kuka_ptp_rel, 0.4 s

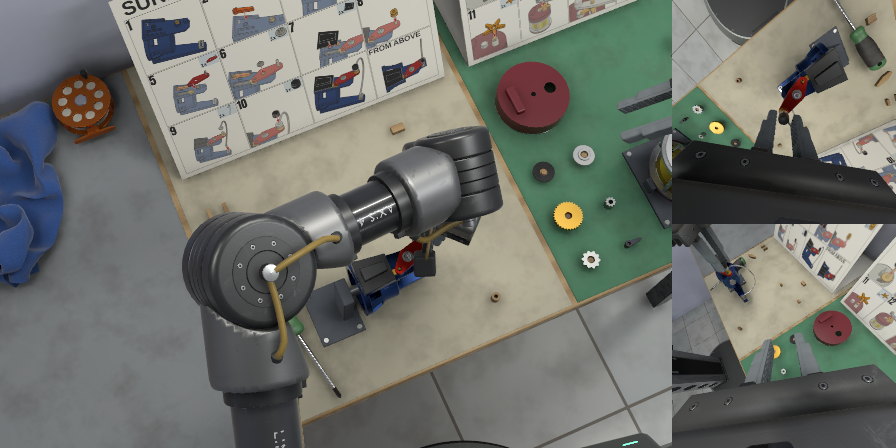R joints 125 71 -123 112 -42 30 -106, 504 -329 213, 24 67 -71, 94 -34 -1, 30. L joints 116 -7 -106 90 -71 26 143, 474 -43 172, -1 0 -100, 70 71 0, 21. Torso joints 671. Base. Camera 152 192 1372, 29 -10 -95, -36 -93 -1

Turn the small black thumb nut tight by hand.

L: PTP_REL {A1 -0.07, A2 0.10, A3 0.17, A4 0.42, A5 -0.03, A6 -0.46, A7 0.62}
L: GRIP(0.0)
